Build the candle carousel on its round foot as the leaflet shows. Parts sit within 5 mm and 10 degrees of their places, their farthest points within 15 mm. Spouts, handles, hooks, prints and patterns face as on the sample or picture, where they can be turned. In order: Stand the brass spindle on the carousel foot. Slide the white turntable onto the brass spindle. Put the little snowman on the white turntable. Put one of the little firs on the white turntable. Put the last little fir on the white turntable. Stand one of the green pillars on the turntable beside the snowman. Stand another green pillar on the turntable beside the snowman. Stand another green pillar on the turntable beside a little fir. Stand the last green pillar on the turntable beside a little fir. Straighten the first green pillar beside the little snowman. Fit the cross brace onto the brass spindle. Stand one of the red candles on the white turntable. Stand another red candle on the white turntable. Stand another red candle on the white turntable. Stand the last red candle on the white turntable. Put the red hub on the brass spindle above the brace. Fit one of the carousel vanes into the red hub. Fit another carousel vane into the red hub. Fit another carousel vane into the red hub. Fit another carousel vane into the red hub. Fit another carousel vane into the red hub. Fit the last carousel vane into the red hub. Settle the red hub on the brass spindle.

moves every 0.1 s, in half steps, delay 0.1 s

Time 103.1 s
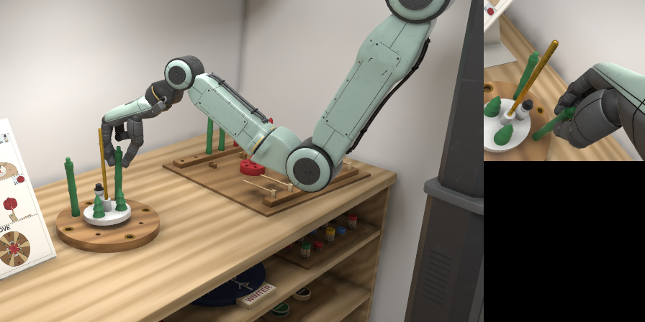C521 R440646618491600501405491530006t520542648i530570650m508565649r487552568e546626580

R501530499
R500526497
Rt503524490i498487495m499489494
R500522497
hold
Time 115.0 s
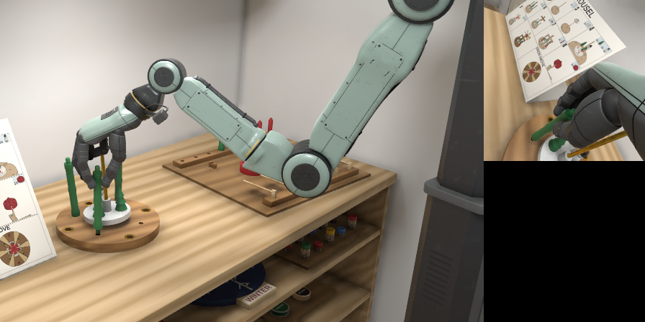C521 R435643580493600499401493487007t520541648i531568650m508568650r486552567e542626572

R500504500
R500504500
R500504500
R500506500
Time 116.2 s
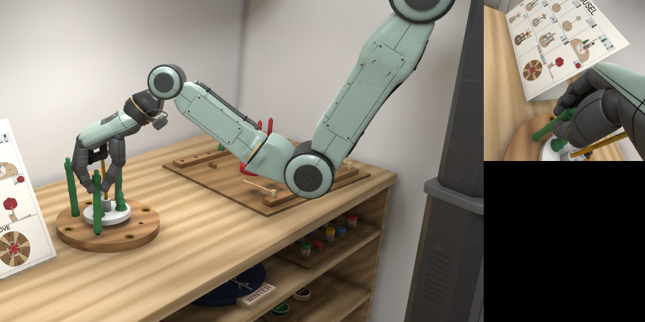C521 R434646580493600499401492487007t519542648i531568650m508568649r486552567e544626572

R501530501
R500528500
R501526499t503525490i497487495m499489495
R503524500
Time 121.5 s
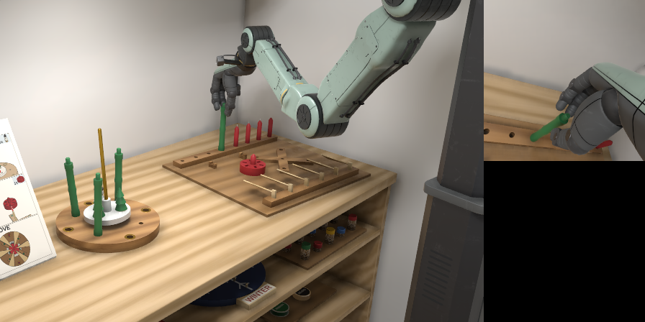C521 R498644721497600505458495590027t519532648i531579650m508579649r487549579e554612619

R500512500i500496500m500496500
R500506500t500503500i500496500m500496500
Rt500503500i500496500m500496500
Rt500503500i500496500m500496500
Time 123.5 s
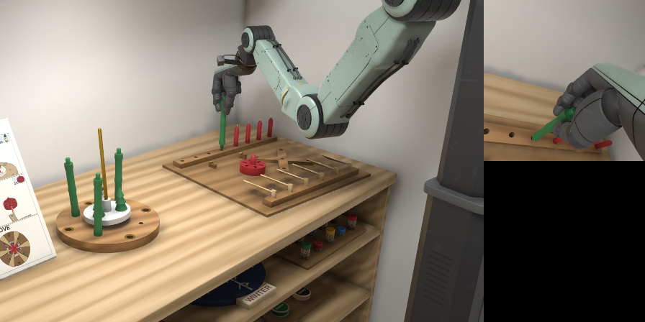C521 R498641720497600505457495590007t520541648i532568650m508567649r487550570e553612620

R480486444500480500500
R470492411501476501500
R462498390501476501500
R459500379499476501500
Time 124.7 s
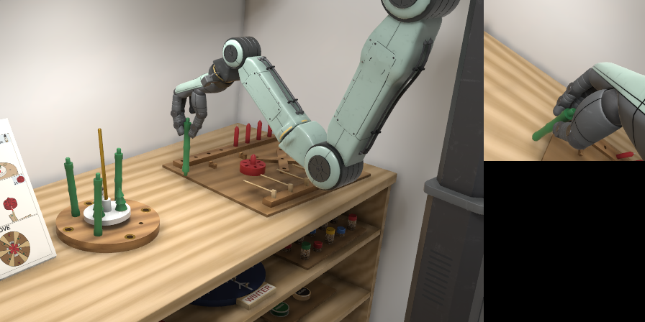C521 R474639650494600504422493562007t520541648i532568650m508567649r487551568e558629583

R457504375496482502500
R457504375496482502500
R457502375497480500500
R458502377497478500500
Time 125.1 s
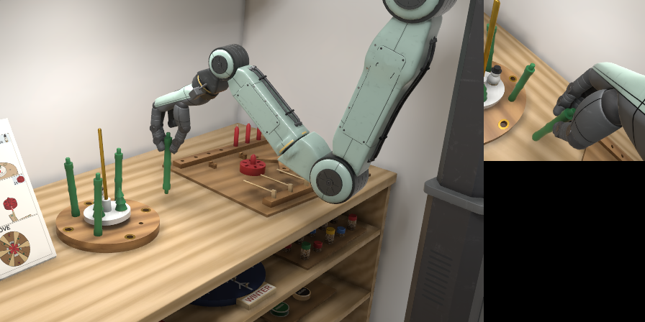C521 R464639622493600502414493551007t520541648i532568650m508567649r487551568e559631574

R462504387497476500500
R467506402497474500500
R477510436497478500500
R489514468499484501500
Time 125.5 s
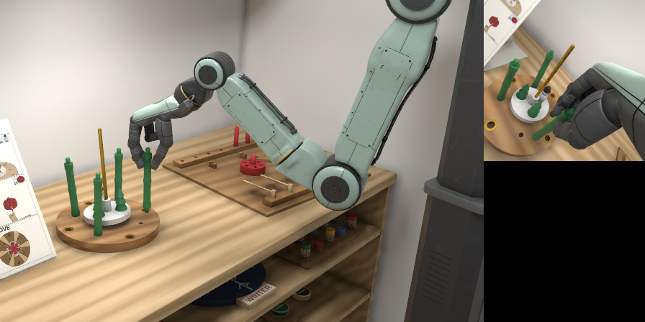C521 R456640599494600500406494534007t520541648i532568650m508567649r487551568e559631570

R495510487
hold
hold
hold
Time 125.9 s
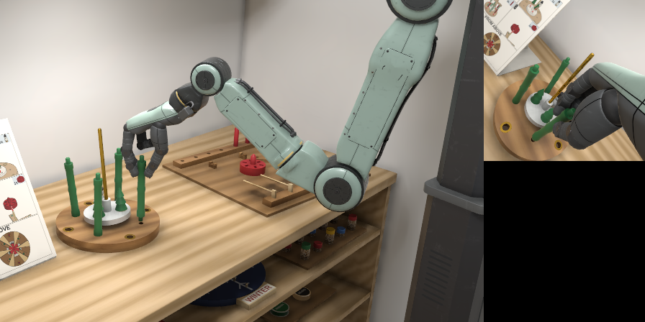C521 R455642596493600500405493530007t520541648i532568650m508567649r487551568e560631570

R500504500
R501508499503500500500
R501506499
R500504500
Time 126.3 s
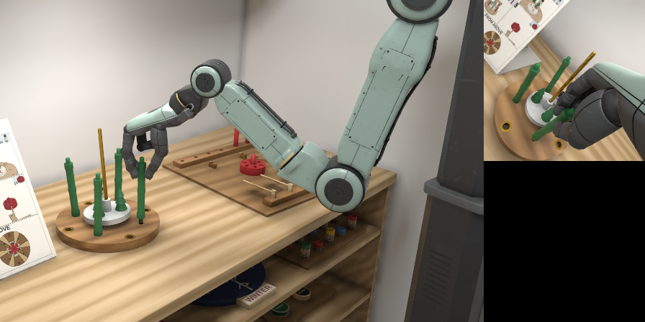C521 R456643596493600501405493530007t520541648i532568650m508567649r487551568e560632570

R500506500
R500508500
R501508501
R501508501
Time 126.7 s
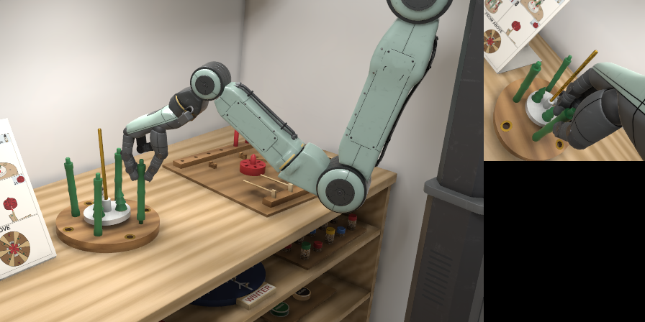C521 R455644596493600501405493530007t520541648i532568650m508567649r487551568e561632569

hold
hold
R500512500t503521493i496486495m499491496r500501499
R500520500t503523492i496485494m499490496
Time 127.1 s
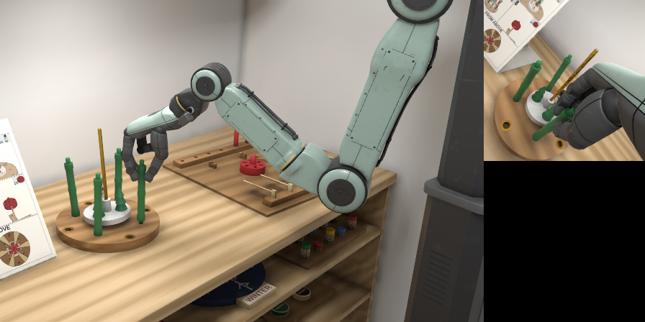C521 R455645596493600501405493530007t520541648i531568650m508567649r487551568e561632569

R501524499m499490495
R501528499t503524491
R500528500
R500526500
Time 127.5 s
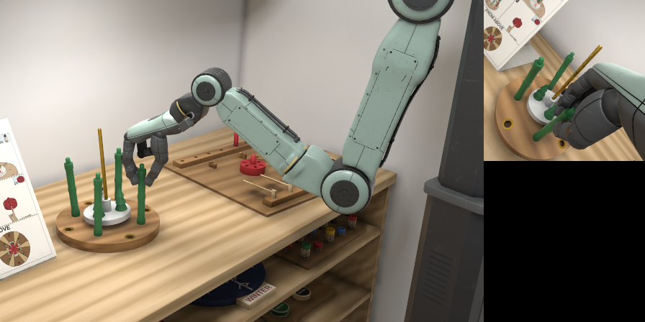C521 R455647596492600501405492530006t520541648i530568650m508566649r486552567e563632569

Ri498486495m499489495
R503524500
hold
hold
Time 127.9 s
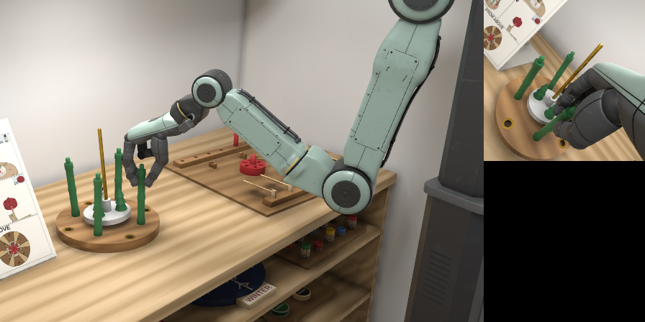C521 R456647596492600501405492530005t520543647i532569650m507566648r486552567e563632569

hold
R500510500t501512497i498493498m500495498
R500502500t500499500i500499500m500499500
R499502499i500500499m500501500
R500500500i500501500
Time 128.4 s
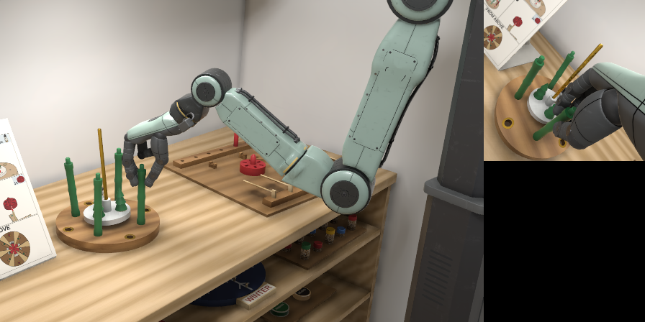C521 R456647596493600501405493530008t520540648i533570650m507566649r486552567e563632569

R501490499t500500499m500502500
R498476496i499501500
R488464484503502500500t500495500i499504499m500505500r500500501
R474456466507504498500t500490501i499510499m500513500r500498506
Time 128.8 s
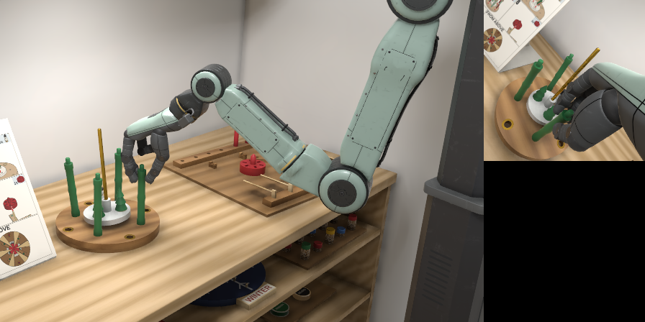C521 R455643595493600502405493530013t520538647i532572650m507570649r486552567e560632569

R455444445511506494500t500485501i499512500m501518500
R438436438515510492500t500489501i499509500r500499506
R423444454514512494500t500496501m501505501r500499506
R414456478511514494500t500501501m500499501r500499506
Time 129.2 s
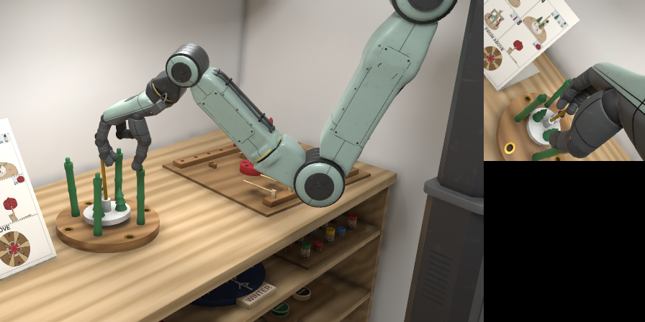C521 R442630584498599512407494536041t519525648i531584650m508587649r487549575e542626566

R406474511507518495500t500503500
R400490539504522498500t500502500
R409510558500524500500r500500501
R426524560496522502500
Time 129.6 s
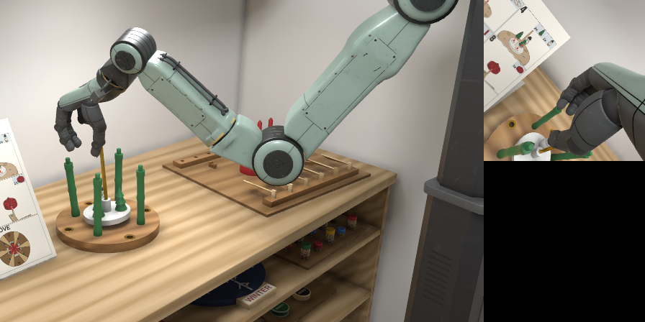C521 R421628590504599515414496551038t520528649i531584650m508585650r487549579e522614566

R455530546494518503500
R482530529494512503500
R496520516496506502500
R502508504499502501500
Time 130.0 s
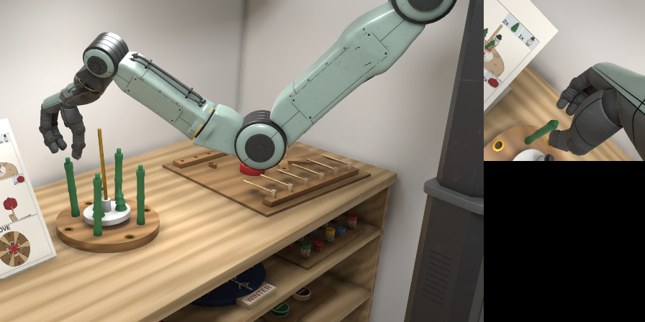C521 R415633597505599510420498559037t520528649i531584650m508585650r487549580e517611569

hold
hold
R501512501t500502500i500499500m500498500
R503524503t500505500i500496500m500495500
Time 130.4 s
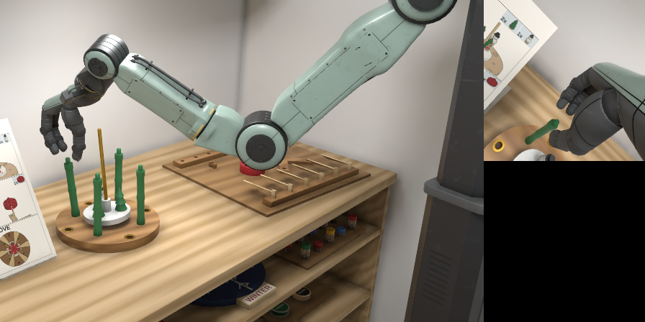C521 R415634597504599511420497560037t520528649i531584650m508584650r487549580e518611569

R503536503m500495500
R503542503t500505500i500496500m500495500
R503542503t500504500i500496500m500495500
R503534503t500504500i500496500m500495500
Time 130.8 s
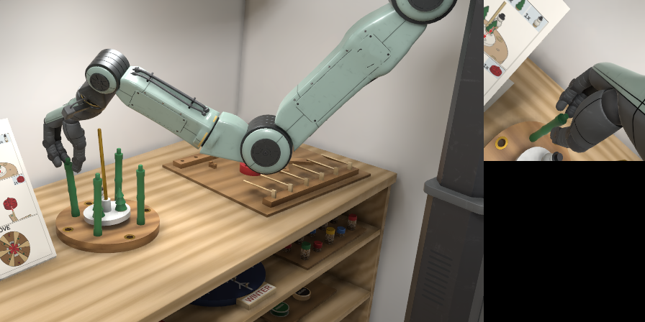C521 R415643598505599511420497560025t520534649i531579650m508578650r487549580e521614569

R503522503t500504500i500496500m500495500
R501512501500500500500t499504500i500496500m500495500
Rt499504500i500496500m500495500
R500502500t500504500i500496500m500498500
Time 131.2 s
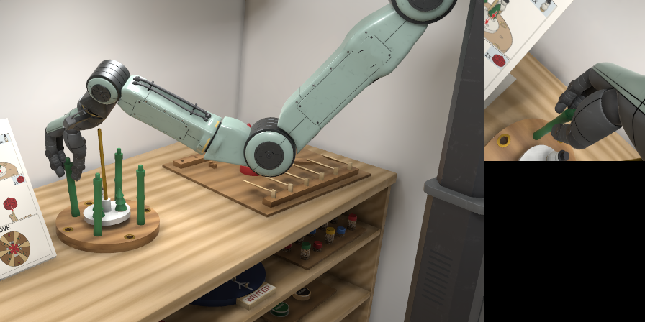C521 R416646598505599510420497560014t519539649i531574650m508572650r487549580e522614569

Rt500505500i500496500m500500499
Rt500500499i500495500
Rt500499500i500498500
R501500501t501509498i499497499m500495499r500500499
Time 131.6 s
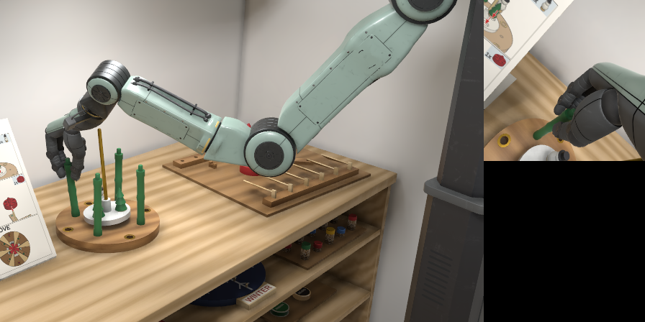C521 R416646598505599510420497560012t519539649i531570650m508572649r487549580e522614569

R506500505496500504500t502517495i499495497m500492497r500500496
R512500511492500509500i499495498m500493498
R515500513489500512500t501516495i499492497m500493497r500500496
R513498512492500512500i498491497r500500497
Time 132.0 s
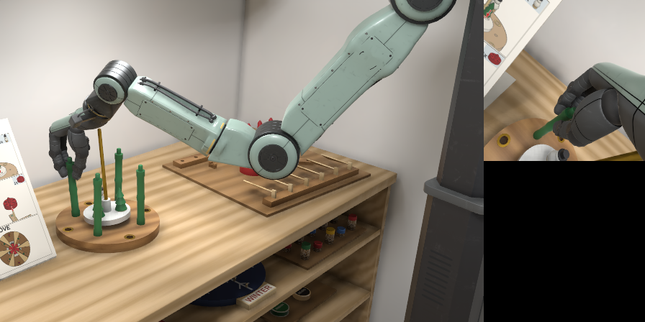C521 R417646600499600505420496560008t520543648i531571650m508570649r487549575e526617571

R509500508495500506500t501516495m499492497r500500497
R501500501t501517494i498490497m499492496r500501497
Rr500501497
Rt502518493m500492496r500501497
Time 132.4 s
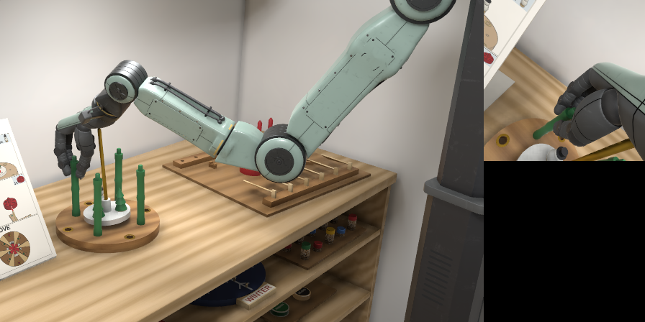C521 R418646600496600503420495560007t520544648i531571650m508569649r487550571e528618572

Rt502521492i498489496m500491496r500501497
R500506500t502523491i497487495m500490495
R500514500m499489495r500501498
R501518499t503525490i497486495
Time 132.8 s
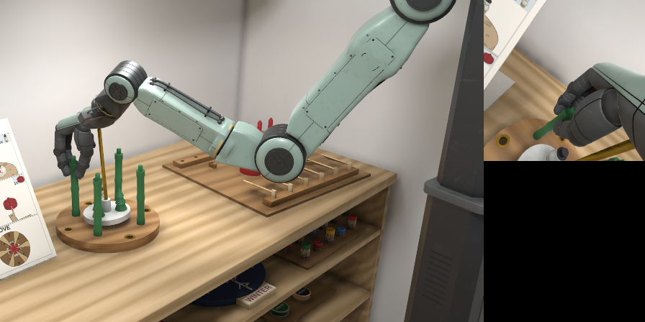C521 R418646600496600503420495560007t520544648i531571650m508569649r487551568e528618572

R503522500r500501499
R501526501m500489495
R501526501
R503524500i498487495
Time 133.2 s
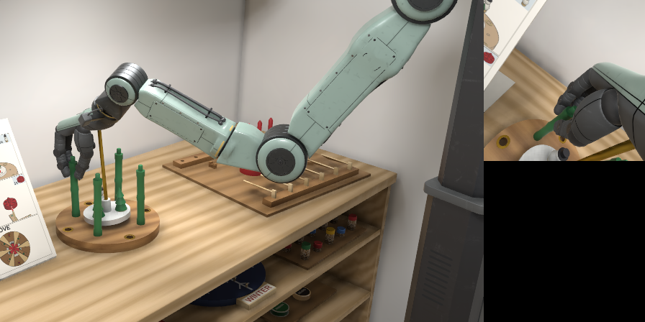C521 R418647600495600503420494560006t520545648i531571650m507569649r487552567e528618572

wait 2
R503512500t501512496i498493498m500494498
R503502500t500499500i499500500m500499500
R500500500i499500500m500501500
R500500500t500499500i499500500
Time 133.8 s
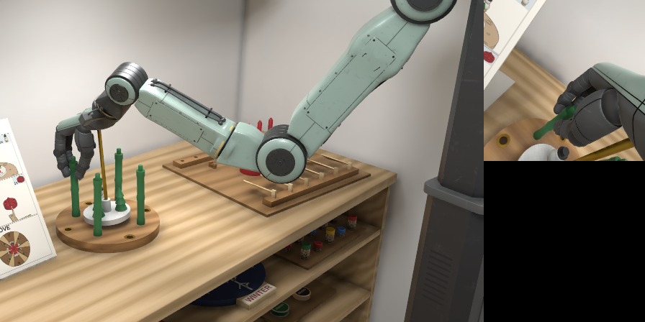C521 R418647600496600503420495560008t520543648i532572650m507570649r487552567e528619572

R503490500i500501500m500501500
R501480501500502500500t500499500m500501500
R497478503500510497500t500495500i500504500m500505500r500500501
R496482504497520494500t500490500i499508499m500509500r500498505
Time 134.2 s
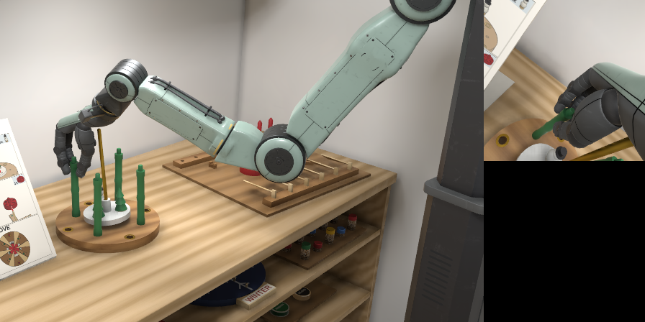C521 R419644601496600503421495561012t520541648i532574650m507571649r487552567e526617572

R495480512495532493500t500487500i499511499m501512500r500497508
R496474526494542492500t500489501m501510501r500497508
R498462544491546492500r500499506
R500456559491546495500r500500504
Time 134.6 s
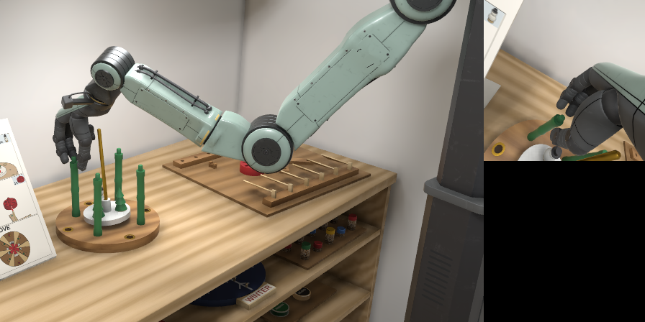C521 R418639605502600499440502580037t520528649i531585649m508584650r487548576e517610573

R512458570493544499500m500501500
R522462574496538502500r500500502
R525476558496528502500
R520488537499516501500
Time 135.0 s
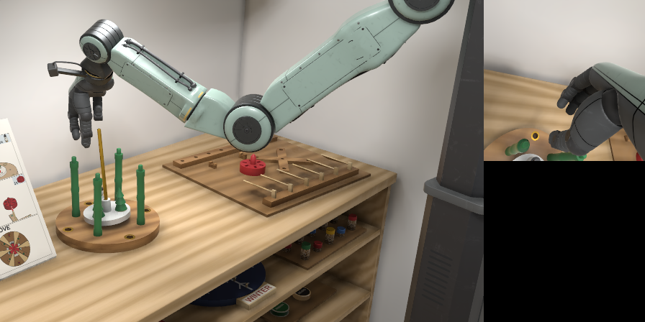C521 R421630620501600493468507594040t519526649i531586649m508586650r487548579e512604580

R511496518500506500500
hold
hold
hold
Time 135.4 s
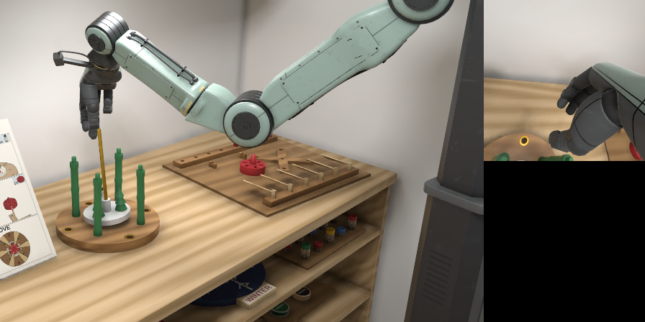C521 R423629623500600492472508596040t519526649i531586649m508586650r487548580e512604581

Ri500500501
Rt500496501i499506502m499495497
Rt500484502i497518503m498480484
Rt500471501i495528501m499470463
Rt500468498i491529497m501474454
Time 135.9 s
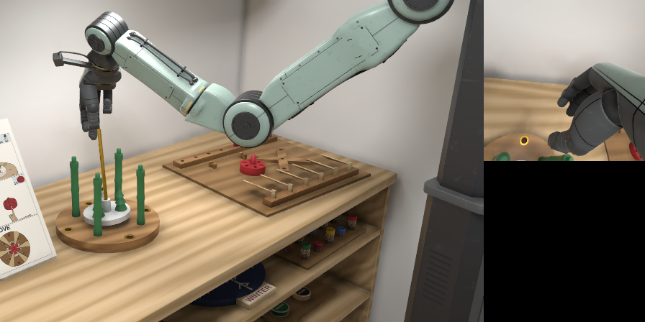C521 R423629623500600492472508596050t519516651i529599653m506570638r487548580e512604581

Rt500477496i493520496m501489465
Ri495510497m501498479
Rm500500490
Rm500500495
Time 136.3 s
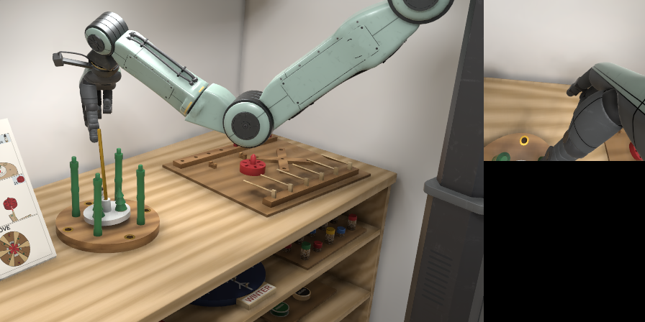C521 R423629623500600492472508596082t519488648i520625649m508553593r487548580e512604581

R501500501500502500500t500506501i499498500m500500498
R509500508500508500500t500510501i499495501
R521502519501514501500t500512501i500492501
R547508540501522501500t500511500i500491501
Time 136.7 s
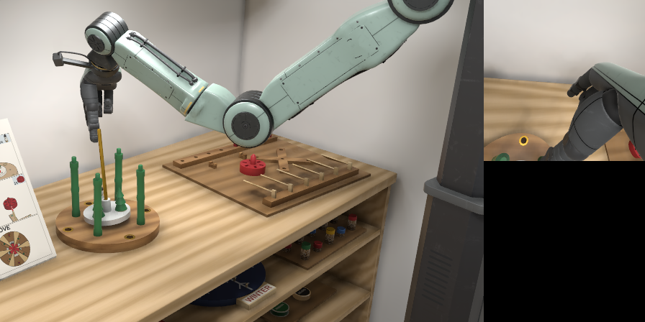C521 R424629624500600492476508597072t520495649i519621649m508553590r487548580e513605581

R572516560500528503500t500511500i500490500
R588522572500530503500t500510500i500490500
R597526575501526501500t500509496i500490500
R600528575503522500500t500510490i500490496
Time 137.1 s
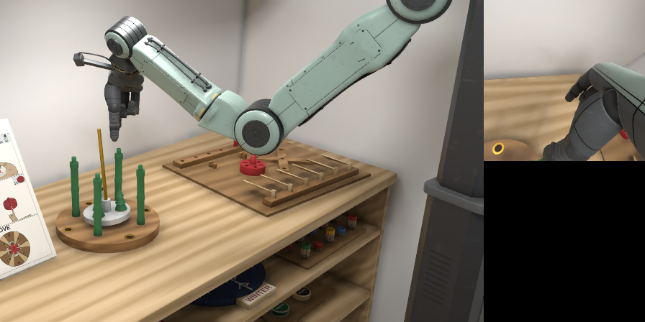C521 R440633638496600493496507600052t520509648i519607650m508553590r487548580e523612586

R598530573503520500500t501510484i500490490
R598530573503520500500i501490485
R598530573503518500500t502504491i501496492
R598530573501518501500t501502496i502497492
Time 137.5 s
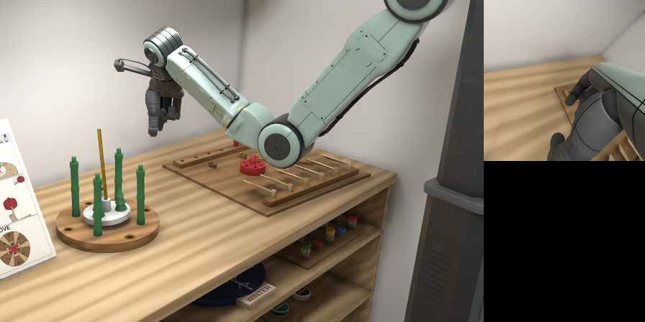C521 R463640654494600495512505599033t521521633i521592637m508553590r487548580e536619589

R598532573501518501500i501498495
R600532572501518499500
R600532572501518499500
R598530573503516500500
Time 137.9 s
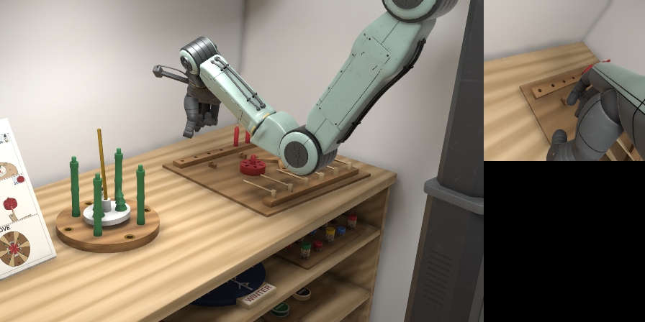C521 R485647671493600497525505597030t522522630i522590631m508553590r487548580e547623593

R600532572503516500500
R600532572504518501500
R598532571506520500500
R597532572504520498500
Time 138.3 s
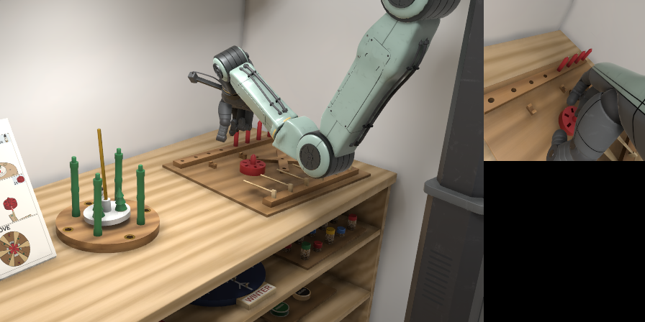C521 R507654687491600499538504592030t522522630i522590631m508553590r487548580e556625596

R597534572504520498500
R597536572506522500500
R594536569506526500500
R584536563506530500500
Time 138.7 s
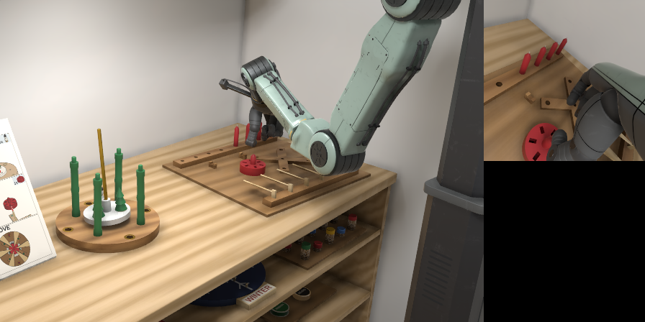C521 R529662703491600503553502585030t522522630i522590631m508553590r487548580e562625601

R569536552507530498500
R543534533506526497500
R519526515504518498500
R506514505504508498500
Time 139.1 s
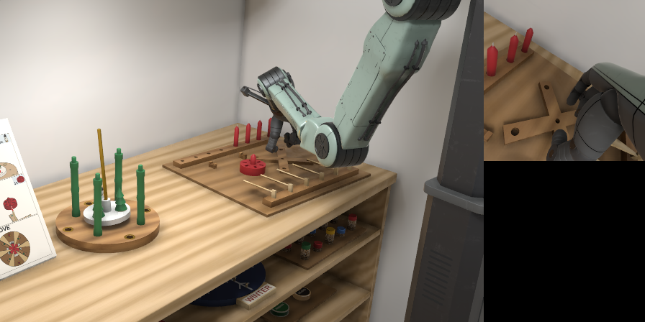C521 R542670713493599507569500572030t522522630i522590631m508553590r487548580e563623606

hold
hold
hold
R500510500
